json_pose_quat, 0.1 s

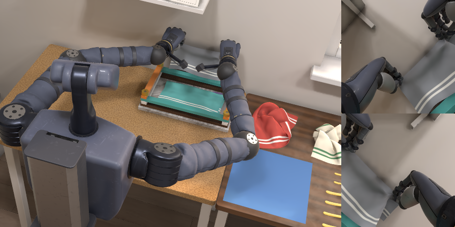R 796 -277 961, 70 0 -72, 70 21 68, 0, tips 15 33 123, 21 45 124, 5 43 124, -13 47 122, -28 49 110. L 793 -89 962, 70 -1 -72, -69 24 -68, 0, tips 14 -40 122, 21 -46 124, 2 -46 125, -13 -47 122, -28 -49 110. Base. Camera -839 -427 2144, 71 15 -69, 28 -96 8
{"right": {"position": [0.796, -0.277, 0.961], "rotation": [0.294, 0.581, 0.722, 0.235], "gripper": 0.000, "thumb": [0.015, 0.033, 0.123], "index": [0.021, 0.045, 0.124], "middle": [0.005, 0.043, 0.124], "ring": [-0.013, 0.047, 0.122], "little": [-0.028, 0.049, 0.110]}, "left": {"position": [0.793, -0.089, 0.962], "rotation": [0.295, -0.569, 0.731, -0.234], "gripper": 0.000, "thumb": [0.014, -0.040, 0.122], "index": [0.021, -0.046, 0.124], "middle": [0.002, -0.046, 0.125], "ring": [-0.013, -0.047, 0.122], "little": [-0.028, -0.049, 0.110]}, "base": [0.000, 0.000, 0.000]}

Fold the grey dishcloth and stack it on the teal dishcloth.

{"right": {"thumb": [0.018, 0.060, 0.111], "index": [0.018, 0.029, 0.116], "middle": [0.005, 0.038, 0.119]}, "left": {"thumb": [0.019, -0.064, 0.110], "index": [0.019, -0.029, 0.116], "middle": [0.005, -0.038, 0.120]}}
